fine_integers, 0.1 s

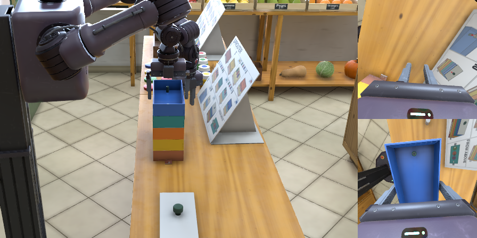R 394 19 194, 0 0 -100, 99 -15 0, 110. L 508 237 57, 0 0 -100, 96 26 0, 33. Base. Camera 137 -1403 840, 18 87 -45, 98 -20 2
39446,1888,19446,23799,20430,-11,11000,50810,23682,5707,19059,24944,61,3339,0,0,0

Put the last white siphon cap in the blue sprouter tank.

39391,1753,20810,23803,20429,6,11000,49115,21682,5737,19055,24959,45,3338,4,6,-3
